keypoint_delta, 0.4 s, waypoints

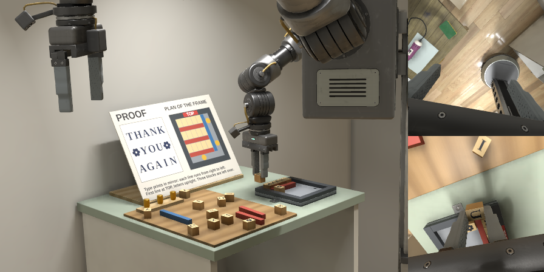R 146 535 1976, -1 100 0, -59 -1 81, 27. L -210 164 1119, 0 100 0, 26 0 97, 110. Camera 621, -1 21 98, 100 4 0

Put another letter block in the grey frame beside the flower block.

R577515521486499524514499477 L500500500
